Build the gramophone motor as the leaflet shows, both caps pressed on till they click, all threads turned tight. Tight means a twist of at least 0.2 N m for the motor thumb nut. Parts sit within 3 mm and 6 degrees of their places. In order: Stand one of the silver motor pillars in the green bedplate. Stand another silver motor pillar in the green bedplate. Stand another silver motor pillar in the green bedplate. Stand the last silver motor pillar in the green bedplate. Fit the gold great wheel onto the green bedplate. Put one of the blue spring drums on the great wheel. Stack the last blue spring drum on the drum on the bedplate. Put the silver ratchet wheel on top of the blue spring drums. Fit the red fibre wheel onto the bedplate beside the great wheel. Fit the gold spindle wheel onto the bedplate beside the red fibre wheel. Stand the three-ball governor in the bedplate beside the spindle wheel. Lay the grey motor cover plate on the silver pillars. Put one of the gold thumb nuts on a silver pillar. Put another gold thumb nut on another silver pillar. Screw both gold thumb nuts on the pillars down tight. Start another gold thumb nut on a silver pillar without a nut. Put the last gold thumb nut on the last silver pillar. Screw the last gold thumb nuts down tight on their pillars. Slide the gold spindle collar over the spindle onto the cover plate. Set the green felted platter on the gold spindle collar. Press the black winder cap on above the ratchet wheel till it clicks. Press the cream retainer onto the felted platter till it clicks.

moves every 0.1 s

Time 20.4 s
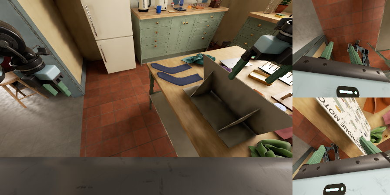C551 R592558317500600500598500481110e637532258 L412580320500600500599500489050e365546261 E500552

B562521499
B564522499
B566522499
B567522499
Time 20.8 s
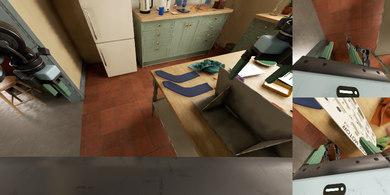C551 R592558317500600500598500481110e637532257 L412581320500600500599500489050e365546260 E500552

B568523499
B569523499
B570523499
B570524499
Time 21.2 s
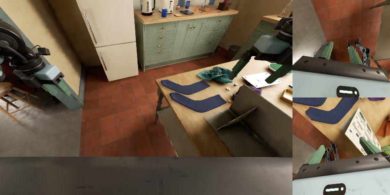C551 R592558317500600500598500481110e636532261 L412581320500600500599500489050e364546264 E500552

B571524498
B572524498
B572524499
B571524499
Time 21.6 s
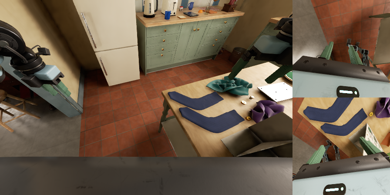C551 R592558317500600500598500481110e637532257 L412581320500600500599500489050e365546260 E500552

B571524499
B571524499
B571524499
B570524499
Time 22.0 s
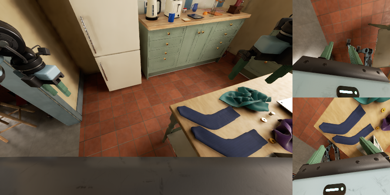C551 R592558317500600500598500481110e637532257 L412581320500600500599500489050e365546260 E500552

B568523499
B567523499
B566522498
B565522498
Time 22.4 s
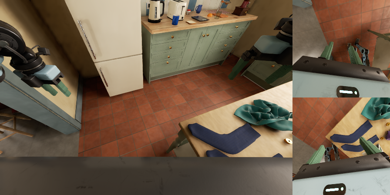C551 R592558317500600500598500481110e637532257 L412581320500600500599500489050e365546260 E500552

B564521499
B561521499
B559520499
B557519499
